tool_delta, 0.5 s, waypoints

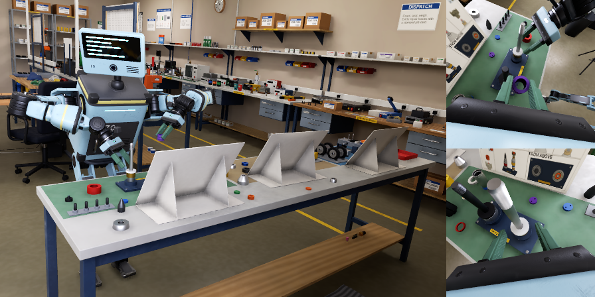R -391 509 1560, 67 73 -15, -22 0 -97, 60. L -262 403 1702, -46 73 -51, -74 0 68, 32. Base. Camera 1438, 2 25 97, 100 -9 0

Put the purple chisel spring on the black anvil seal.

R441572455500500500524 L489456525500500500468 B500500500
